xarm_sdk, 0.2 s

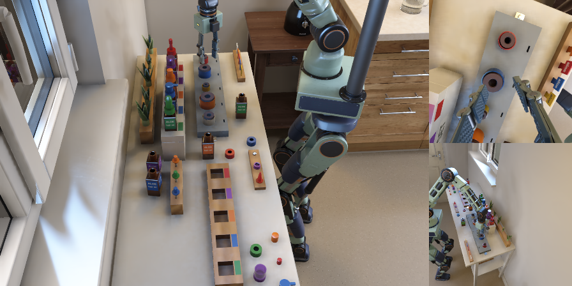R 473 -84 116, 1 0 -100, -62 -78 -1, 53. Base. Camera 106 1361 1067, 16 -70 -69, -97 -23 0
arm.set_servo_cartesian([473.3, -84.4, 116.3, -179.7, -0.2, -38.7])
arm.set_gripper_position(324)
base.move(0.0, 0.0, 0.0)

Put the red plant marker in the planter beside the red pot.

arm.set_servo_cartesian([443.8, -116.1, 121.3, -180.1, 0.1, -47.7])
arm.set_gripper_position(124)
